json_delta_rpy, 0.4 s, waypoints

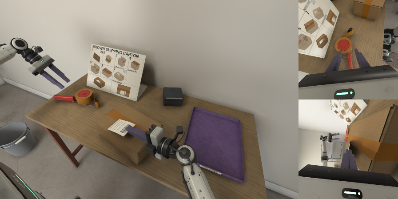R 471 -56 144, 9 96 -25, -2 -25 -97, 0. L 528 462 148, 25 -51 -82, -89 -45 0, 54. Base. Camera 201 -299 642, 65 37 -67, 51 -86 3

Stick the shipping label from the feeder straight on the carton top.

{"right": {"position": {"x": -0.4, "y": -4.9, "z": -18.9}, "rotation": {"roll": -0.1, "pitch": 0.0, "yaw": 0.0}}, "left": {"position": {"x": 0.0, "y": 0.0, "z": -0.1}}, "base": {"forward": 0.2, "left": 0.1, "turn_left": 0.0}}
